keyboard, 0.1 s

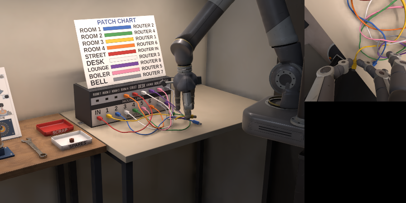R 144 520 1526, 8 100 0, -2 1 100, 8, tips 0 -18 175, 30 97 175, 0 14 177, -30 95 176. Base. Camera 604, 0 29 96, 100 0 0

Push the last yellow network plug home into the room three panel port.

> a2 r3 s1 q4 x8
